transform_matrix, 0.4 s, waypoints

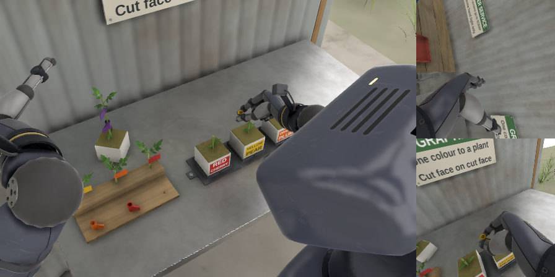R 553 -262 165, 54 54 -64, 73 -69 3, 0, tips 15 37 125, 16 57 126, 6 44 65, -10 41 58, -22 41 52. L 511 203 508, 83 -55 11, -55 -75 38, 96, tips 15 12 123, 21 -106 124, 4 -106 125, -13 -107 122, -28 -104 102. Camera 1 228 858, 56 -39 -73, -55 -83 2
right matrix: 0.420 0.728 0.542 0.553 0.485 -0.685 0.543 -0.262 0.767 0.035 -0.641 0.165; gripper: 0.000; thumb: 0.015 0.037 0.125; index: 0.016 0.057 0.126; middle: 0.006 0.044 0.065; ring: -0.010 0.041 0.058; little: -0.022 0.041 0.052
left matrix: 0.129 -0.549 0.826 0.511 0.369 -0.746 -0.554 0.203 0.920 0.377 0.106 0.508; gripper: 0.096; thumb: 0.015 0.012 0.123; index: 0.021 -0.106 0.124; middle: 0.004 -0.106 0.125; ring: -0.013 -0.107 0.122; little: -0.028 -0.104 0.102

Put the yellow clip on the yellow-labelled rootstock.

right matrix: 0.431 0.711 0.556 0.558 0.477 -0.702 0.528 -0.301 0.765 0.038 -0.642 0.145; thumb: 0.016 0.044 0.123; index: 0.017 0.049 0.123; ring: -0.010 0.041 0.059; little: -0.021 0.040 0.053
left matrix: 0.129 -0.548 0.826 0.511 0.370 -0.747 -0.553 0.203 0.920 0.377 0.106 0.509
